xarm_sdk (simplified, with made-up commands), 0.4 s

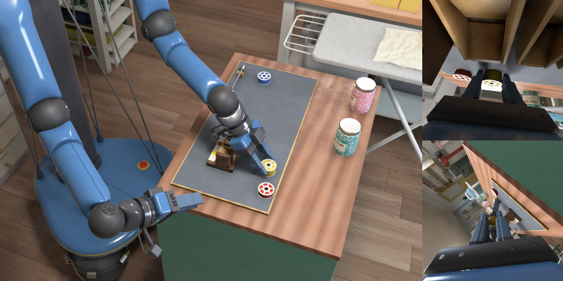R 579 -229 117, 43 83 -36, -53 -9 -85, 20. L 644 26 30, 61 2 -79, -4 100 0, 42. Base. Camera 974 -796 1069, -36 58 -73, 85 52 0
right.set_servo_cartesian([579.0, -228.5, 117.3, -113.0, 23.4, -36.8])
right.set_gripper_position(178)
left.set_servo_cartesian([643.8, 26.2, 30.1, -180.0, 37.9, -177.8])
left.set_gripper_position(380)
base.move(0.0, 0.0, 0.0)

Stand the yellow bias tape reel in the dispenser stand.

right.set_servo_cartesian([578.9, -228.5, 117.4, -113.0, 23.4, -36.7])
right.set_gripper_position(4)
left.set_servo_cartesian([639.6, 26.1, 44.5, -175.5, 36.0, -171.7])
left.set_gripper_position(362)
base.move(0.0, -0.1, 0.0)
